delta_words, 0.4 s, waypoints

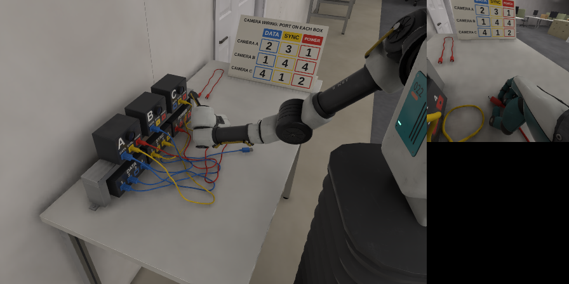R 1 725 1001, -26 86 44, 86 0 51, 10, tips 18 29 106, 18 65 108, 7 43 74, -10 40 66, -21 39 59. Base. Camera 722, 0 62 79, 100 -1 0

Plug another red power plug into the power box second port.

R down 1 away 2 tipaway 0 close 6t500504500i501495500m499500500r500500500l499500500 B500500500
